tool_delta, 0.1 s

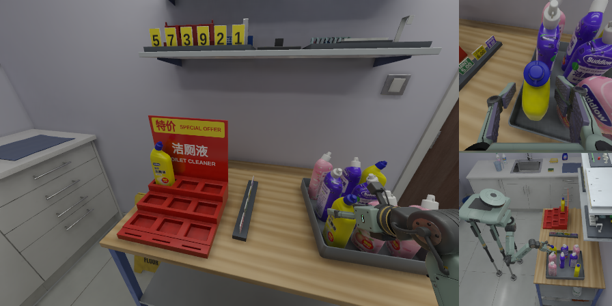R 356 405 392, -4 63 78, 100 0 5, 72. Base. Camera 557, 0 46 89, 100 0 0

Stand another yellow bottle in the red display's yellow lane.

R491501518500500500500 B500500500
